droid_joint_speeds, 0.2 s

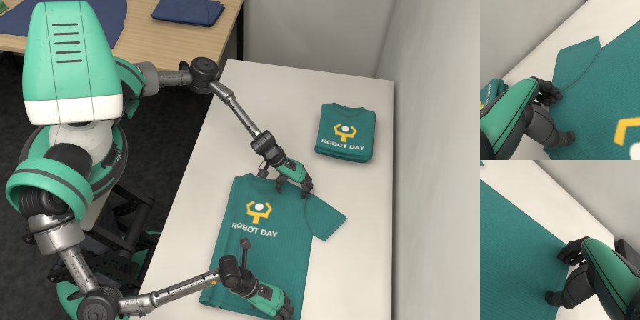R joints 43 35 -31 92 29 -72 28, 617 -230 16, 1 0 -100, 100 0 1, 62, tips 15 8 124, 21 85 125, 4 85 125, -12 86 121, -27 88 109. L joints 78 45 -82 91 45 -59 56, 618 176 16, 0 -1 -100, -100 1 0, 63, tips 15 -8 124, 21 -85 126, 4 -86 125, -12 -86 122, -28 -88 109. Torso joints 218. Base. Camera 656 -787 1268, -14 64 -75, 98 21 0

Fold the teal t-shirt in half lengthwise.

[0.00, 0.00, 0.00, -0.01, 0.00, 0.01, 0.00, 0.45, 0.000, 0.030, -0.004, -0.003, -0.027, 0.003, 0.000, -0.026, -0.001, 0.000, -0.025, 0.000, 0.000, -0.021, 0.000, -0.01, -0.01, 0.00, -0.02, 0.00, 0.01, 0.00, 0.43, 0.000, -0.029, 0.000, 0.000, 0.020, 0.002, 0.000, 0.025, -0.001, 0.000, 0.026, 0.000, 0.000, 0.031, 0.000, 0.000, 0.000, 0.000, 0.00]
